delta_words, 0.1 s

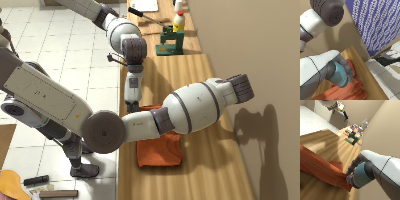R 256 774 576, -1 100 -1, -7 1 100, 0, tips 23 51 152, 30 70 154, 5 67 153. L -72 774 546, 1 100 0, -7 0 100, 0, tips 20 -54 151, 30 -70 155, 6 -63 152. Base. Camera 922, 0 80 60, 100 0 0

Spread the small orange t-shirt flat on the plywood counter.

R down 9 away 5 tipaway 0t502525489i498482492m501494497 L down 8 away 4t505477490i499520492m500503498 B500500500
